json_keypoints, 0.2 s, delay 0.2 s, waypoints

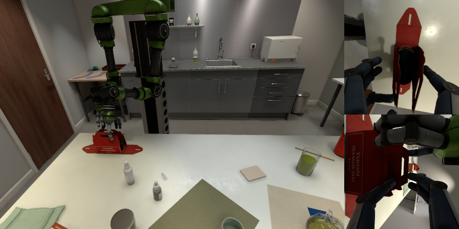R 558 66 1055, 71 59 -39, 29 25 92, 25, tips 0 -21 146, 12 21 147, -12 21 147. L 545 150 1028, -10 -3 -99, 93 34 -10, 84, tips 0 51 146, 12 -50 147, -12 -50 147. Base. Camera 1136 829 1605, -77 -39 -50, -43 90 -5
{"right": {"points": [472.8, -5.2, 1101.7, 551.1, 60.3, 1034.8, 564.3, 71.4, 1075.9], "thumb": [0.0, -21.0, 146.2], "index": [11.5, 20.6, 146.6], "middle": [-11.5, 20.6, 146.6]}, "left": {"points": [557.1, 153.7, 1147.2, 593.8, 167.3, 1022.5, 496.7, 131.8, 1033.3], "thumb": [0.0, 51.3, 145.6], "index": [11.5, -49.8, 146.6], "middle": [-11.5, -49.6, 146.8]}, "base": [0.0, 0.0, 0.000]}

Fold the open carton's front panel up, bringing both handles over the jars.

{"right": {"points": [474.2, -4.3, 1101.0, 552.5, 61.0, 1033.9, 565.7, 72.2, 1075.2], "thumb": [0.0, -22.0, 145.2], "index": [11.5, 20.5, 146.1], "middle": [-11.5, 20.5, 146.1]}, "left": {"points": [545.2, 149.5, 1143.2, 593.4, 167.4, 1023.0, 495.7, 132.2, 1023.5], "thumb": [0.0, 50.6, 145.7], "index": [11.5, -50.4, 146.9]}, "base": [-0.4, 0.1, 0.000]}
